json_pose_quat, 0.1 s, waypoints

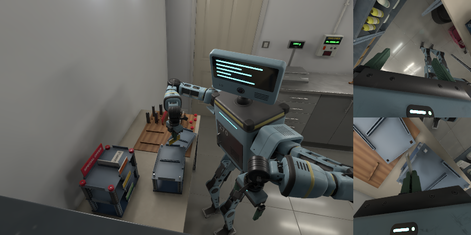R 370 -194 214, 0 0 -100, -36 93 0, 3. L 287 392 317, 0 0 -100, 0 -100 0, 110. Base. Camera 694 671 1032, -30 -76 -58, -93 37 0
{"right": {"position": [0.370, -0.194, 0.214], "rotation": [0.002, -0.184, 0.983, 0.000], "gripper": 0.003}, "left": {"position": [0.287, 0.392, 0.317], "rotation": [0.001, -1.000, -0.001, -0.001], "gripper": 0.110}, "base": [0.000, 0.000, 0.000]}

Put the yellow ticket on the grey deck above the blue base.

{"right": {"position": [0.372, -0.116, 0.213], "rotation": [0.001, -0.406, 0.914, 0.001], "gripper": 0.000}, "left": {"position": [0.286, 0.392, 0.317], "rotation": [0.000, -1.000, -0.001, 0.000]}}
